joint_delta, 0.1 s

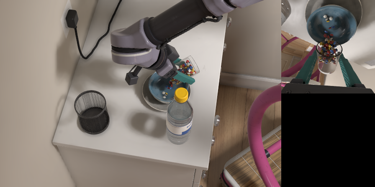R joints -75 61 -16 74 -26 99 132, 476 408 943, -11 -59 -80, 98 -19 0, 53. Camera -31 846 1933, 45 -26 -86, -56 -83 -4

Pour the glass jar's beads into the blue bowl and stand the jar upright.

R498523495465459575467490
